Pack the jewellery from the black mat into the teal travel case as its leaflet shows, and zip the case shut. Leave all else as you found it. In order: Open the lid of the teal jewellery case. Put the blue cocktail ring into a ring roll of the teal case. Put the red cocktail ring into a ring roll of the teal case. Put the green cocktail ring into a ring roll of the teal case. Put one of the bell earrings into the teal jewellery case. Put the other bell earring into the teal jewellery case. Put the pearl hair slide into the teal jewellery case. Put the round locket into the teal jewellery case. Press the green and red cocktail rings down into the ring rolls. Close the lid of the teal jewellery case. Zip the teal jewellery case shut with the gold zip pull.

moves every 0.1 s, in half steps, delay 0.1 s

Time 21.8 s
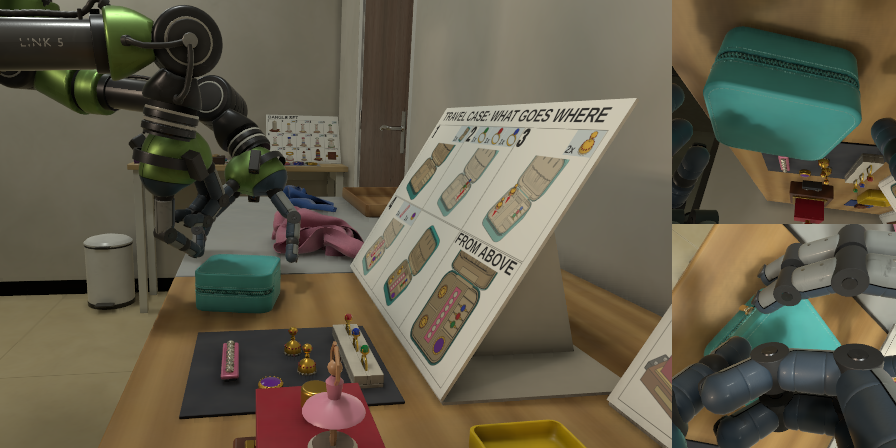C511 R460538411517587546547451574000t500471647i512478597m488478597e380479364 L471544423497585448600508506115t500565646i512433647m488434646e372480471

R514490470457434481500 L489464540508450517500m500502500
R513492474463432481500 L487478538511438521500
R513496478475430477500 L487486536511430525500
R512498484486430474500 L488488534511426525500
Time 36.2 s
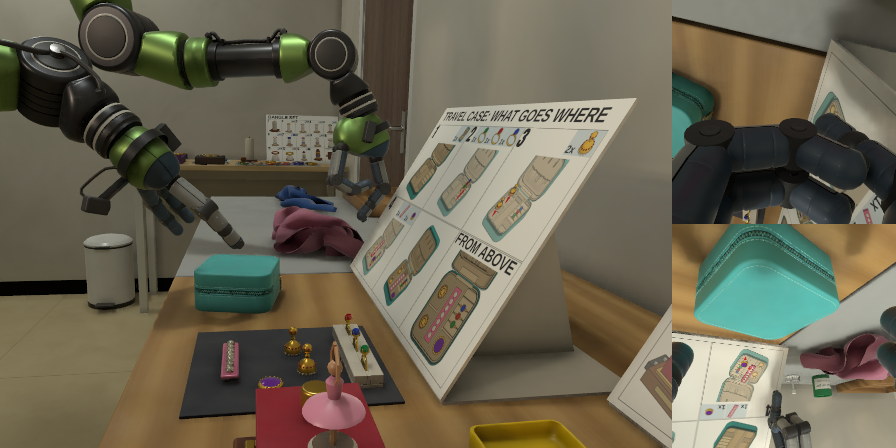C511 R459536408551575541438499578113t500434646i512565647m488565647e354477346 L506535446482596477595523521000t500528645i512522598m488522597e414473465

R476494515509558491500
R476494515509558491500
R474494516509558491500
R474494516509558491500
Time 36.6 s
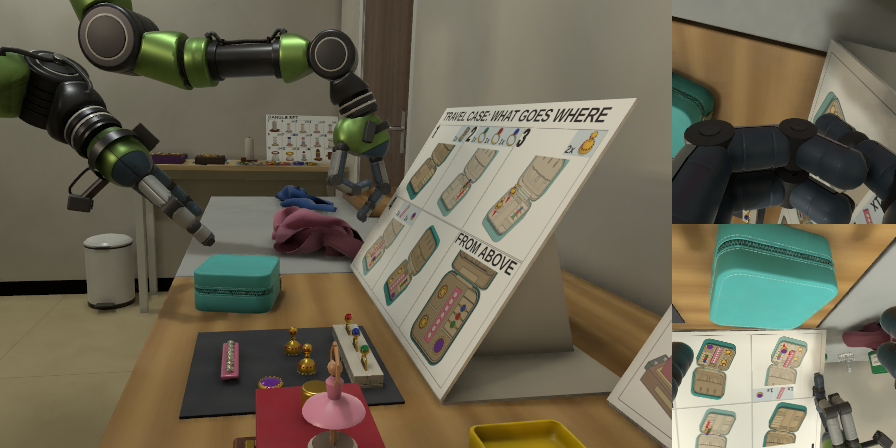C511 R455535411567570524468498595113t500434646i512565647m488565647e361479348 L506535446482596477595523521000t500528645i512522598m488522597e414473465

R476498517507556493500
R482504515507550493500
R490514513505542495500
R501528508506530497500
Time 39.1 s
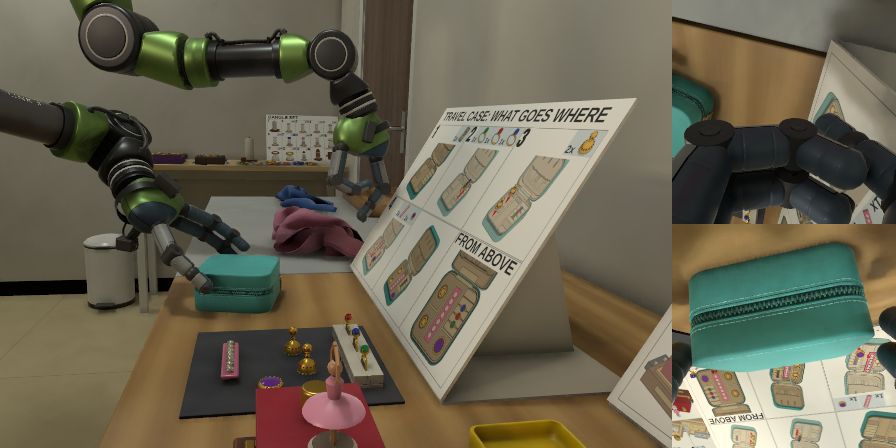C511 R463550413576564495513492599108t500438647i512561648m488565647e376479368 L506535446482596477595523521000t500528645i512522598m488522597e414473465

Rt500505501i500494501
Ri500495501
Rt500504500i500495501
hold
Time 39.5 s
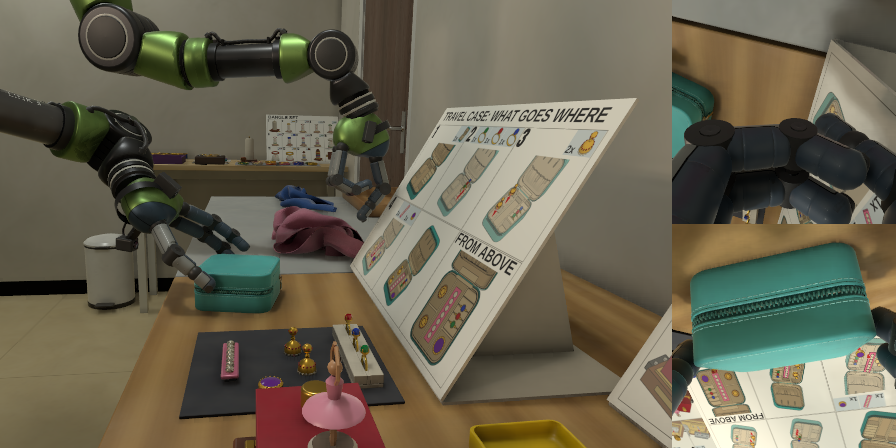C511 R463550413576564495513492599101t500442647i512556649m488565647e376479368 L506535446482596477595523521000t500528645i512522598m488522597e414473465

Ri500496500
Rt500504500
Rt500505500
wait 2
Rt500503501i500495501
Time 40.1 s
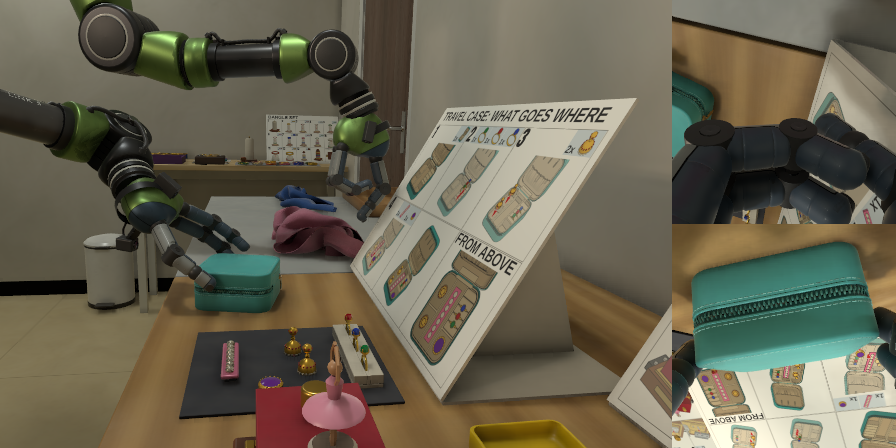C511 R463550413576564495513492599099t500445647i512557648m488565647e376479368 L506535446482596477595523521000t500528645i512522598m488522597e414473465

hold
R498496500t500502501i500497501
R500492500
R502484500t500502500
R506474499
R512466498
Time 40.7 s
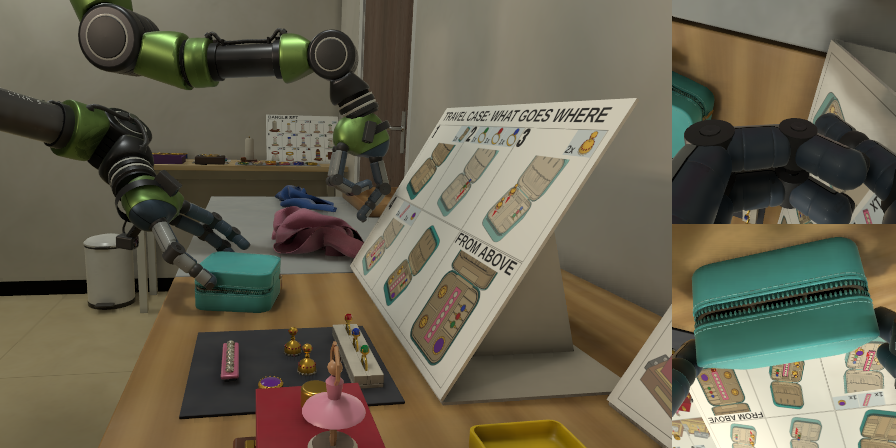C511 R464549413576564495513492599099t500445647i512557648m488565647e376479368 L506535446482596477595523521000t500528645i512522598m488522597e414473465

R518460498
R526456497
R530456498
R534460498500500502500
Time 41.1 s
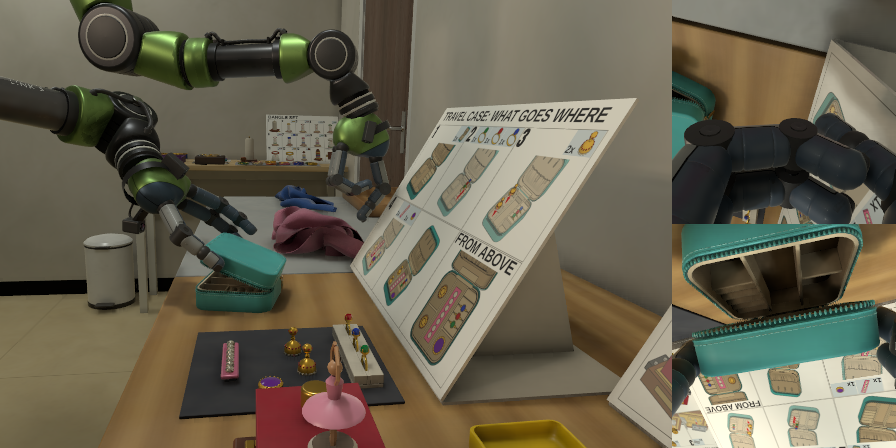C511 R467541413576565495513492599099t500445647i512557648m488565647e376479368 L506535446482596477595523521000t500528645i512522598m488522597e414473465

R538466497501500508500
R538472497502500516500
R536476497502500528500
R534482498501502536500
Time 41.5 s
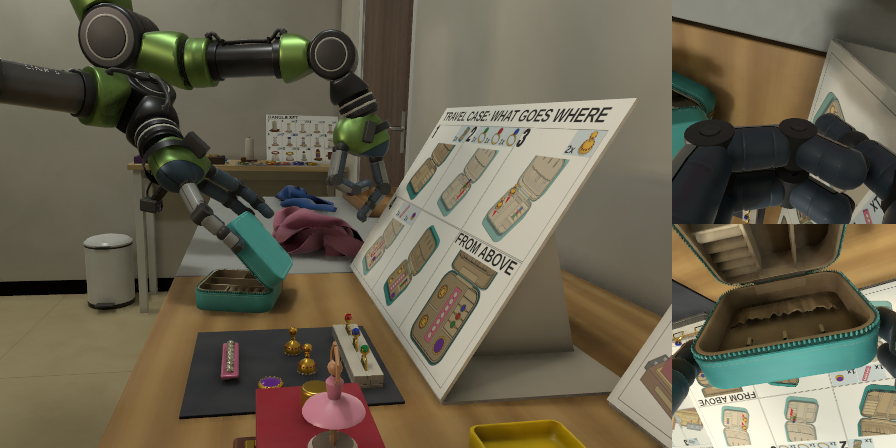C511 R474536412572569496513492599099t500445647i512557648m488565647e380479370 L506535446482596477595523521000t500528645i512522598m488522597e414473465

R534484498502502542500
R534488498502500544500
R534492498504500544500
R534494498504500544500
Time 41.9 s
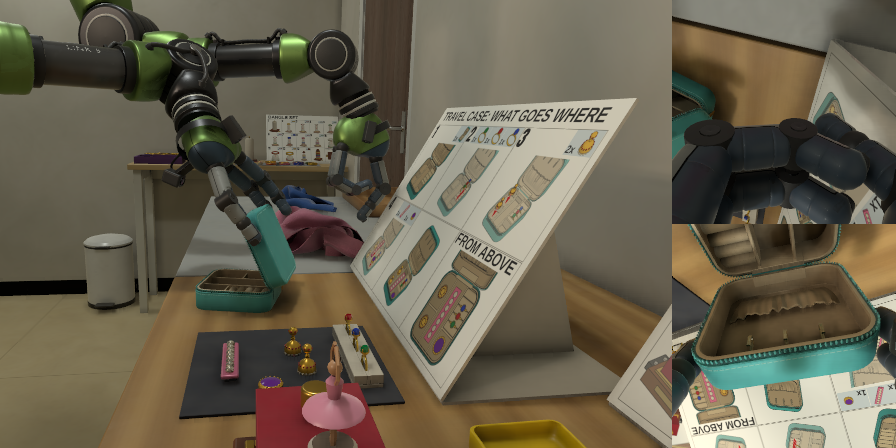C511 R479534412555583496515494599099t500445647i512557648m488565647e386477374 L506535446482596477595523521000t500528645i512522598m488522597e414473465

R536496497502500544500
R536498497502500542500
R536502497501500540500
R534504496502500532500
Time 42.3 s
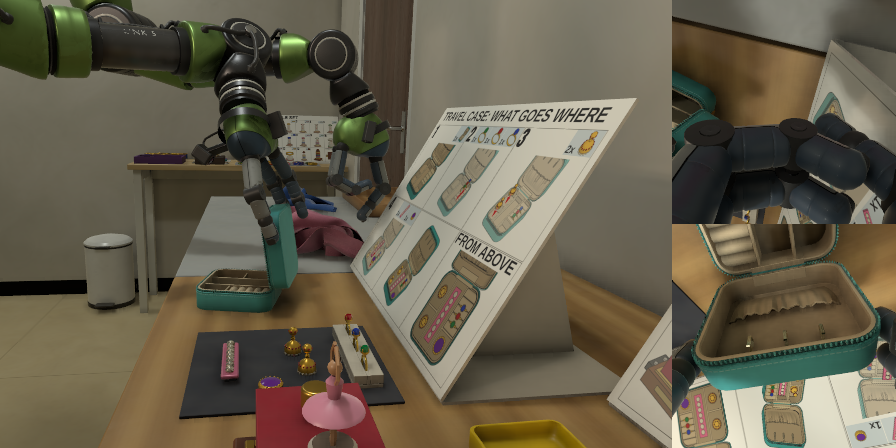C511 R486534412529596498517497599099t500445647i512557648m488565647e403471382 L506535446482596477595523521000t500528645i512522598m488522597e414473465

R532506496503500520500
R526506497
R518504498500500502500
R510502499
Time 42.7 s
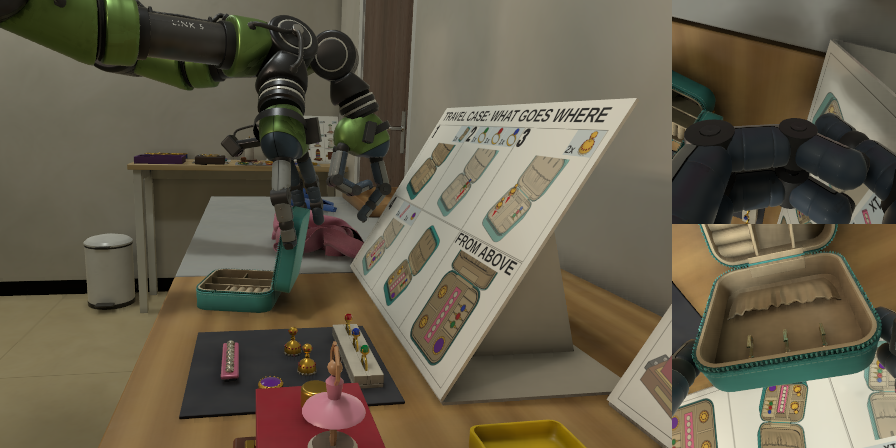C511 R491536411517598499517498599099t500445647i512557648m488565647e411467385 L506535446482596477595523521000t500528645i512522598m488522597e414473465

hold
hold
hold
Ri500497500
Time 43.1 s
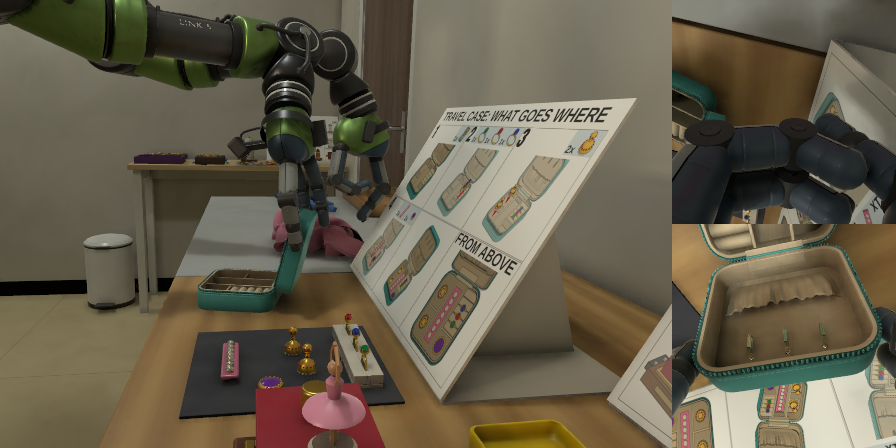C511 R492536411518598499517498599099t500445647i512557648m488565647e412466385 L506535446482596477595523521000t500528645i512522598m488522597e414473465

Rt500501500i500499500
Rt500499500i500501500m500501500
Rt500498500i500502500m500503500
Rt500496500i500504500m500504500
Rm500501500
Rt500493500m500498500
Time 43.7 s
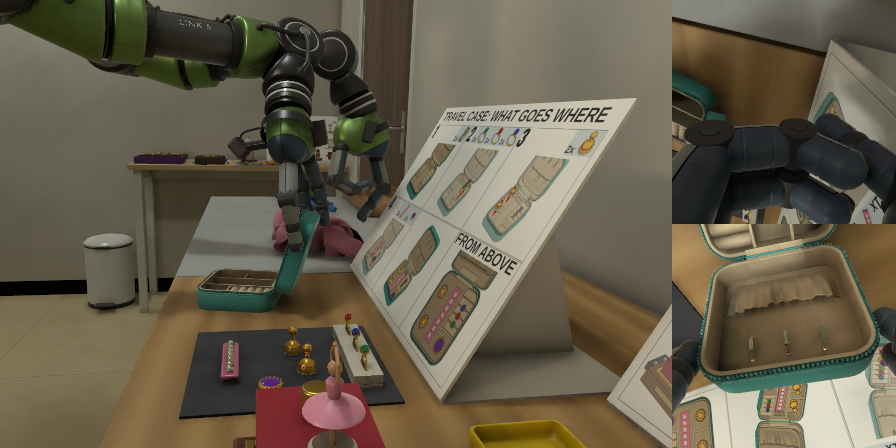C511 R492536411518598499517498599106t500441647i512561648m488569647e412466385 L506535446482596477595523521000t500528645i512522598m488522597e414473465

Rt500493499i500503499
R496498499t500494499i500504499
R484500500t500496499
R466502501i500503499
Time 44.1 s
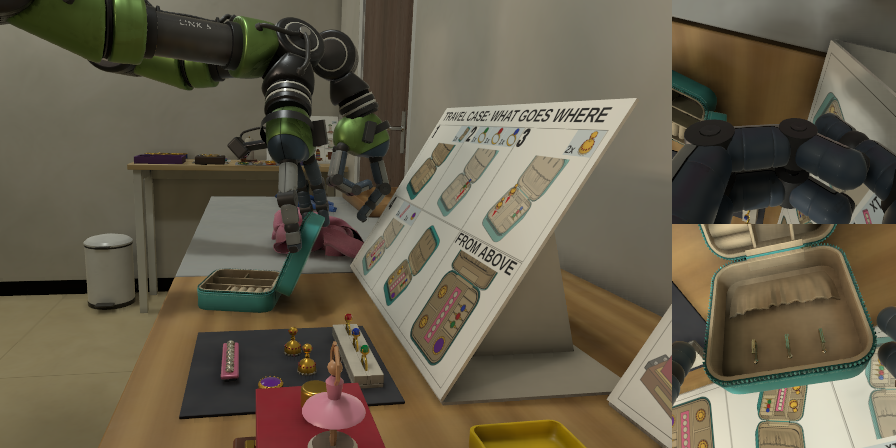C511 R491536411518598499517498599113t500435646i512564648m488566647e411467385 L506535446482596477595523521000t500528645i512522598m488522597e414473465

R444504501
R428504502
R420504503
R426504502
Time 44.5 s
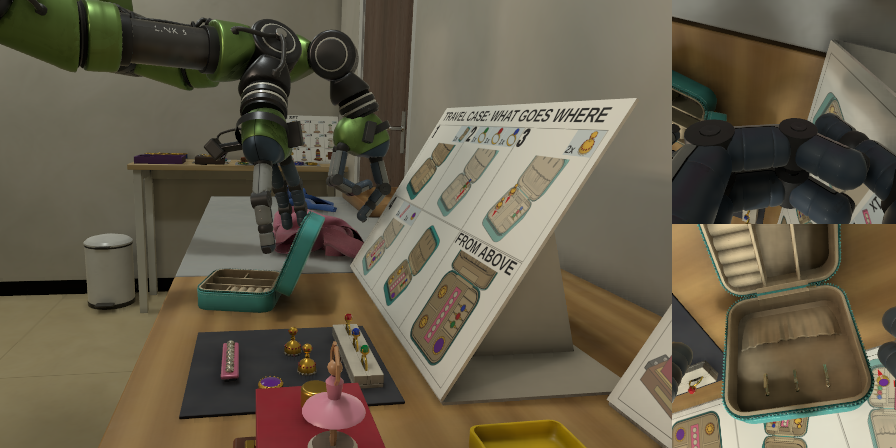C511 R481537412518598499517498599115t500433646i512566647m488566647e402471382 L506535446482596477595523521000t500528645i512522598m488522597e414473465

R448502501
hold
hold
hold
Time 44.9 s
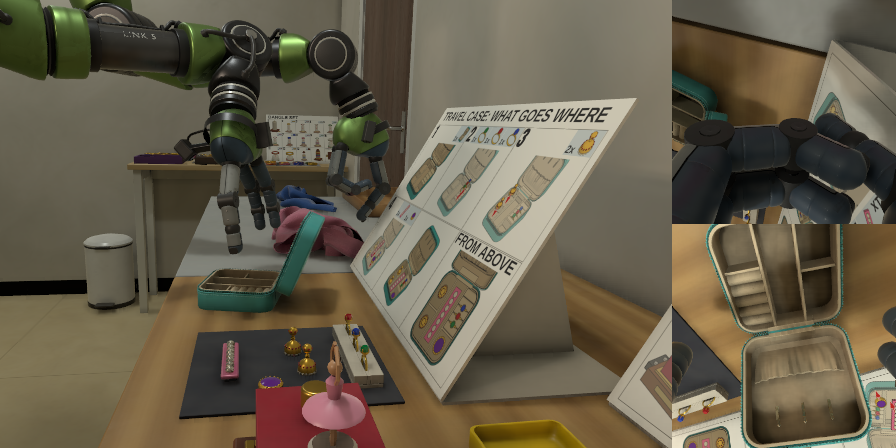C511 R474537412518598499517498599115t500433646i512566647m488566647e398473380 L506535446482596477595523521000t500528645i512522598m488522597e414473465

hold
hold
R499500490500496500500t500507500i500492500m500492500
R501500480500492500500t500511500i500489500m500489500
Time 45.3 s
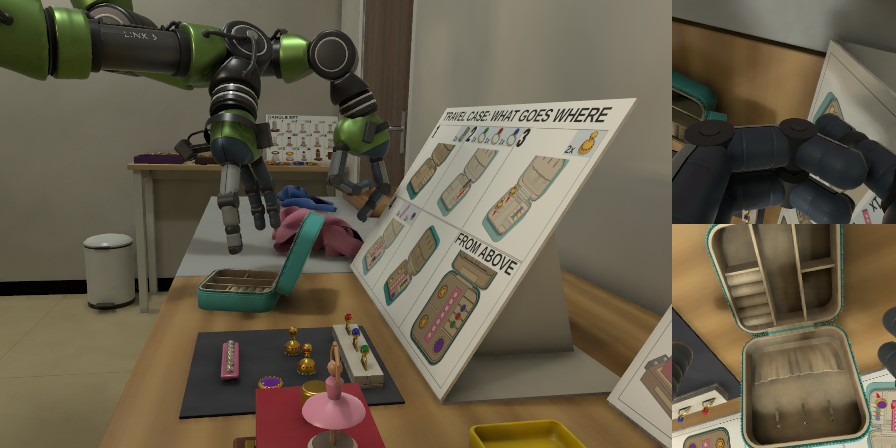C511 R474537412518598499517498599115t500434646i512566647m488566647e398474380 L506535446482596477595523521000t500528645i512522598m488522597e414473465

R505500461498486502500i500489500m500489500
R507500445499480504500t500510500i500489500m500489500
R509502428497474504500t500510500i500489500m500489500
R510500420497470504500t500510500i500489500m500489500
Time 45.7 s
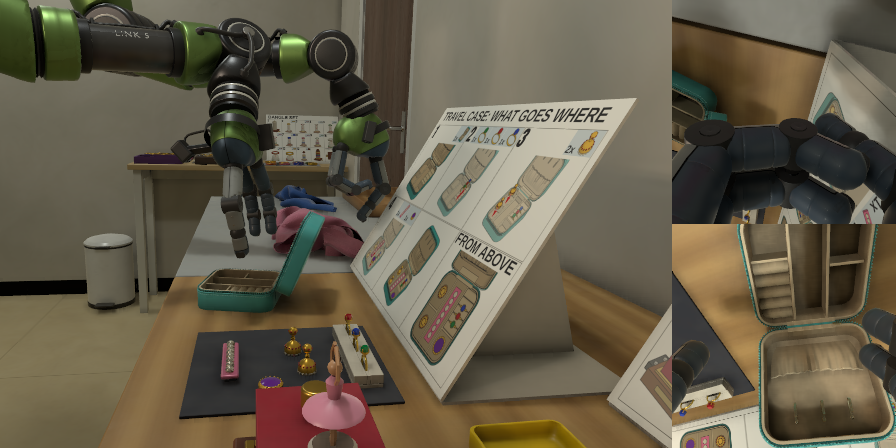C511 R475538405516599500508499600089t500446646i512552647m488552647e396475377 L506535446482596477595523521000t500528645i512522598m488522597e414473465

R509500416497468506500t500510500i500489500m500489500
R511500416497468506500t500510500i500488500m500488500
R511502416497468506500t500511500i500488500m500488500
R516500419497468504500t500511500i500488500m500488500
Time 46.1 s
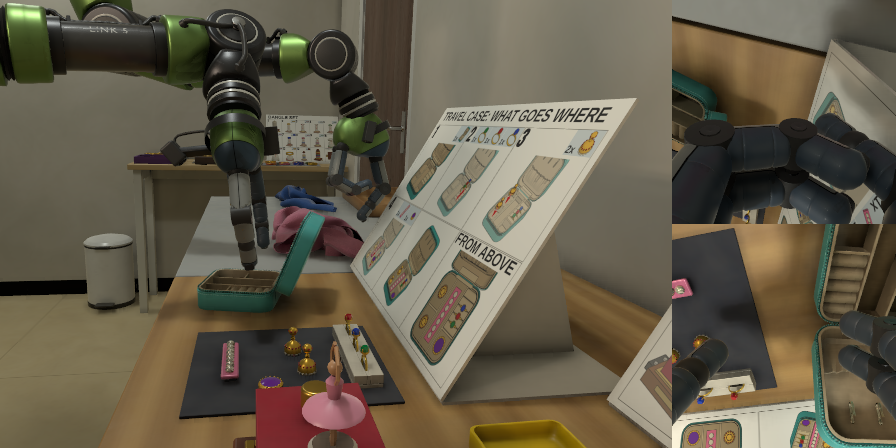C511 R478538389511599501486500599060t500460646i512537647m488537647e391477369 L506535446482596477595523521000t500528645i512522598m488522597e414473465

R524500426497466504500t500512500i500488500m500488500
R536500437497466504500t500513500i500487500m500487500
R552502449497464504500t500513500i500487500m500487500
R563502459497464506500t500503499i500498499m500498499
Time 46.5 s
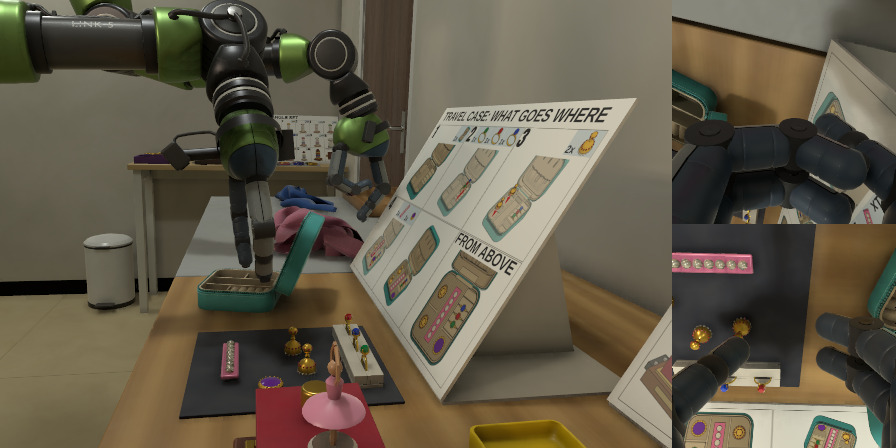C511 R483538378507600502466501594032t500474646i512523647m488523647e391477367 L506535446482596477595523521000t500528645i512522598m488522597e414473465

R574500466497462506500t500507498i500495499m500495499
R577500470497462506500t500502499i500499499m500499499
R575500472497464504500t500506499i500495500m500495500
R571502472497466504500t500507498i500494499m500494499
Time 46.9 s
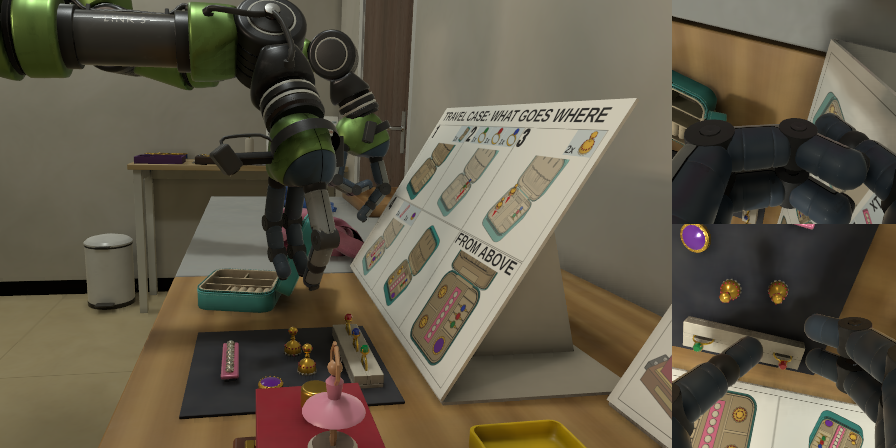C511 R497539372502600501446500584023t500479645i512520646m488520646e402474367 L506535446482596477595523521000t500528645i512522598m488522597e414473465

R560504478498470502500t500508498i500493499m500493499
R548506482498476502500t500499501i500501500m500501500
R529508488t500500501i500499500m500499500
R515508494500492500500t500496502i500502501m500503501
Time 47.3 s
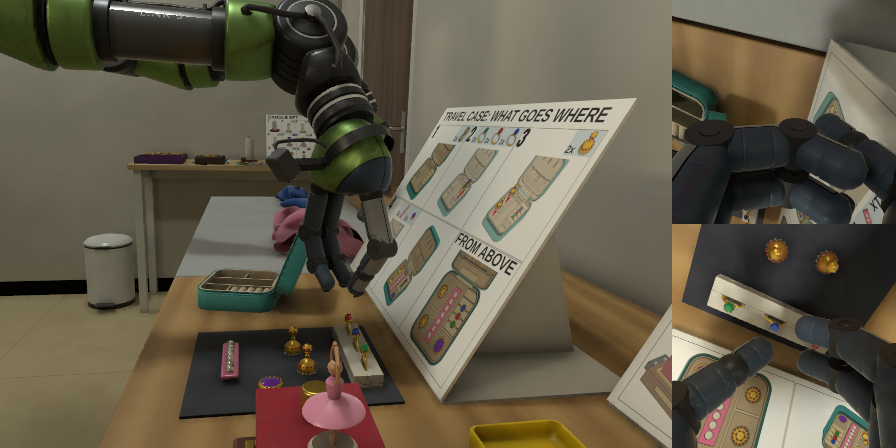C511 R506540369500600500434500575016t500483645i512516646m488516646e410471367 L506535446482596477595523521000t500528645i512522598m488522597e414473465

R504504497i500501501m500501501
hold
hold
R496508501
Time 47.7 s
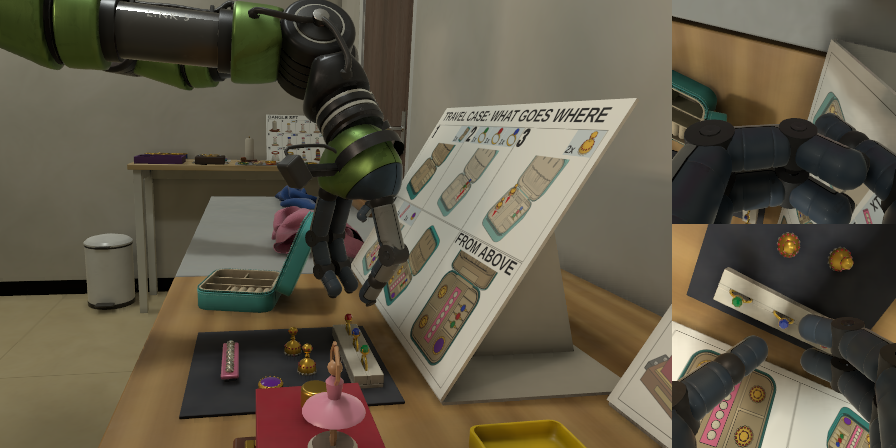C511 R506541368500600500433500574019t500481645i512517647m488517647e410471367 L506535446482596477595523521000t500528645i512522598m488522597e414473465

R496520499
R496536499
R496546499
R496546499
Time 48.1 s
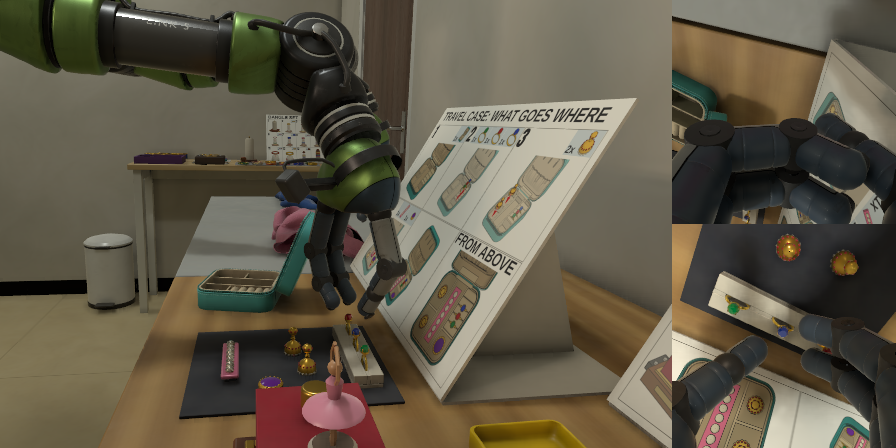C511 R506546368500600500433500574019t500481645i512517647m488517647e411470367 L506535446482596477595523521000t500528645i512522598m488522597e414473465

R498538498
R498524498
R498514500
R498506500
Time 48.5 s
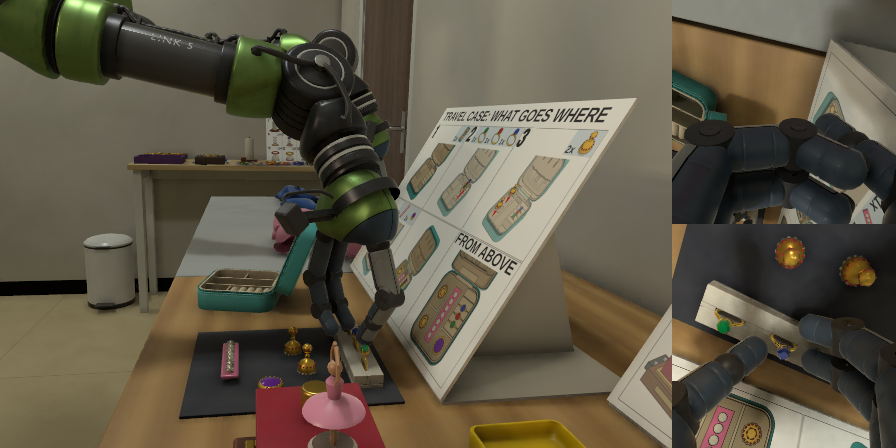C511 R506552368500600500433500574019t500481645i512517647m488517647e413469367 L506535446482596477595523521000t500528645i512522598m488522597e414473465

hold
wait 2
Rt500503501m500494499
hold
Rt500503501
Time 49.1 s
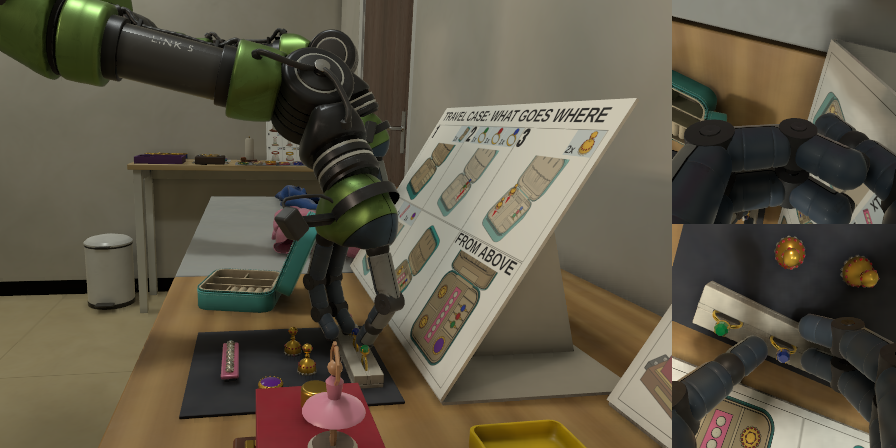C511 R506552368500600500433500574018t500481646i512517647m488517647e413469367 L506535446482596477595523521000t500528645i512522598m488522597e414473465

Rt500505500m500494498
Rt500505499m500494498
Rt500506499
Rm500495499
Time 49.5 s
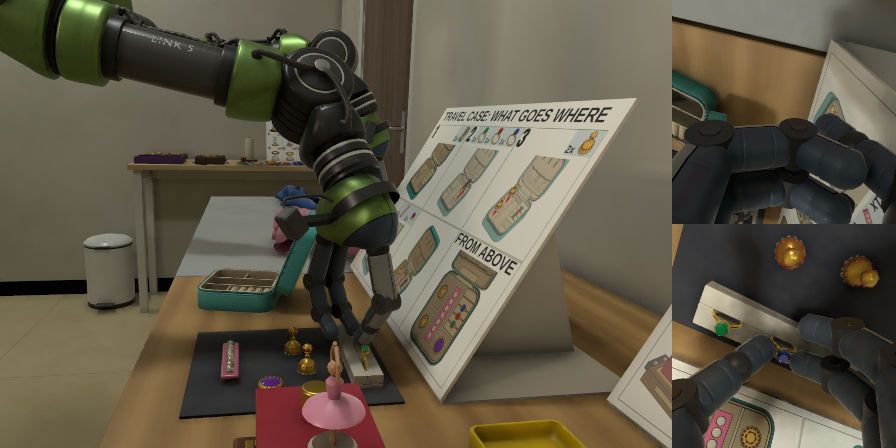C511 R506552368500600500433500574009t500487646i512517647m488509645e413469367 L506535446482596477595523521000t500528645i512522598m488522597e414473465

Rt500505499
Rt500505499m500495499
Rt500506499m500494498
Rt500506498
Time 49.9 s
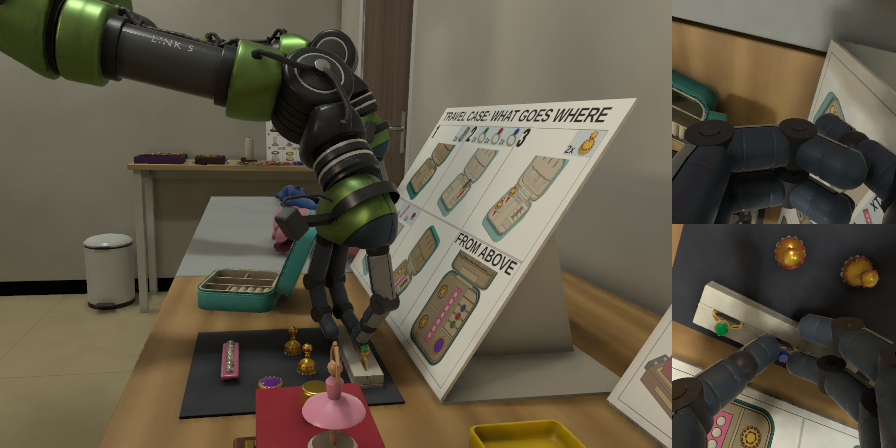C511 R506552368500600500433500574006t500489646i512517647m488508645e413469367 L506535446482596477595523521000t500528645i512522598m488522597e414473465

Rt500507498
Rt500508497
hold
hold
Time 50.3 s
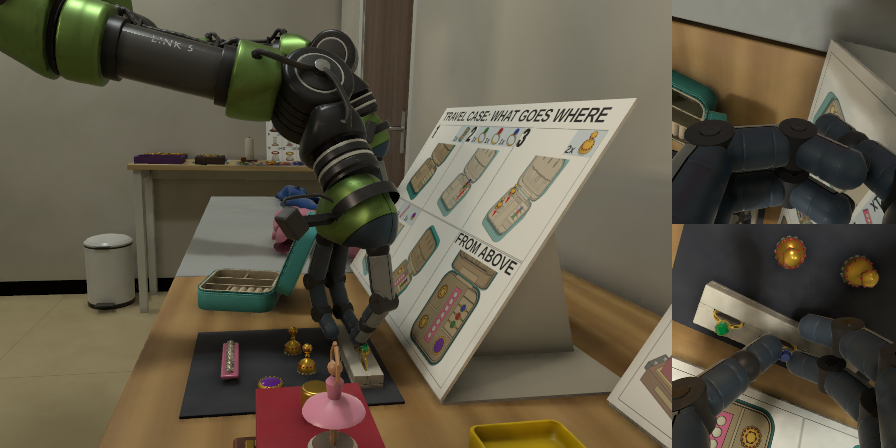C511 R506552368500600500433500574005t500490646i512517647m488508645e413469367 L506535446482596477595523521000t500528645i512522598m488522597e414473465

R496496501
R496486501
R496470501
R490454503
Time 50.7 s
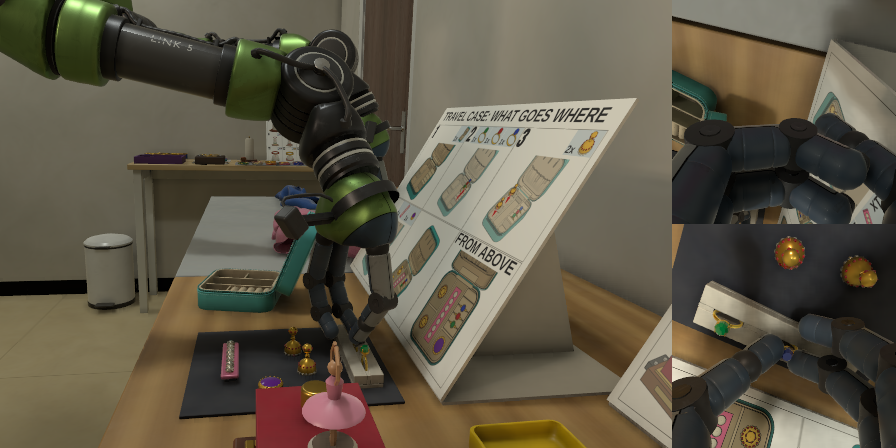C511 R506551368500600500433500574005t500491646i512517647m488509646e412470367 L506535446482596477595523521000t500528645i512522598m488522597e414473465

R479444509500502500500
R460446517500504500500
R435458529500506500500
R417472541500508500500
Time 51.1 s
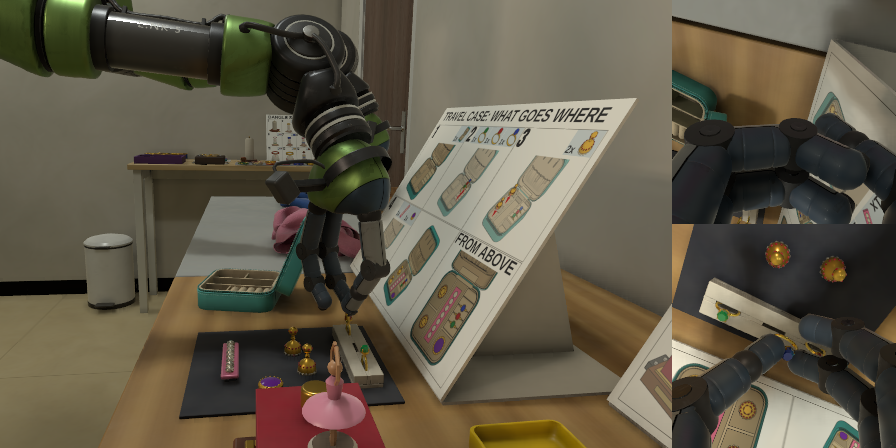C511 R502542370500600500434500575004t500492646i512517647m488509646e404473367 L506535446482596477595523521000t500528645i512522598m488522597e414473465

R404486551500510500500
R403494563500510502500
R413498576500512502500
R427500588500512502500
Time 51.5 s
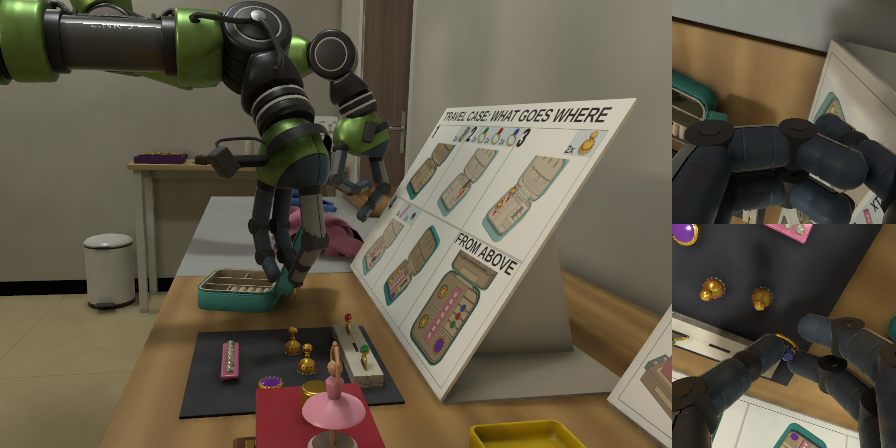C511 R486540380500600500438500579004t500492646i512517647m488509646e392477367 L506535446482596477595523521000t500528645i512522598m488522597e414473465

R440502599500510502500
R453502599500510500500
R463506590500508500500
R472508566500506502500
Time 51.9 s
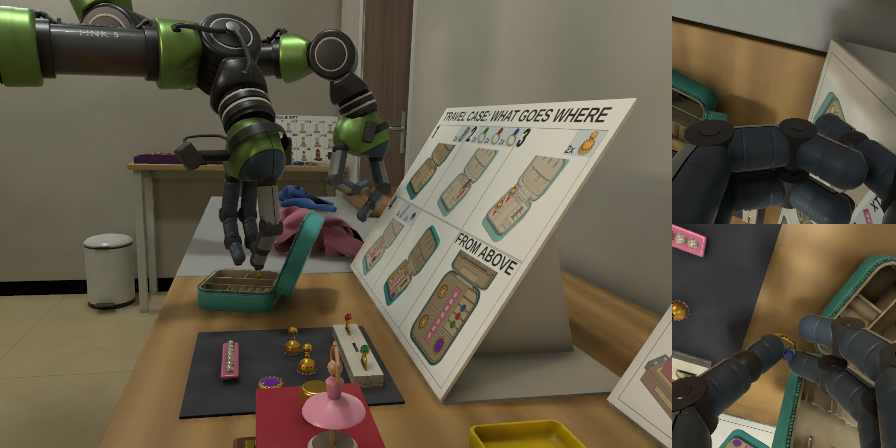C511 R477540394500600500443500582004t500492646i512517647m488509646e390477370 L506535446482596477595523521000t500528645i512522598m488522597e414473465

R483508541500504502500
R490508519
R495504509
hold
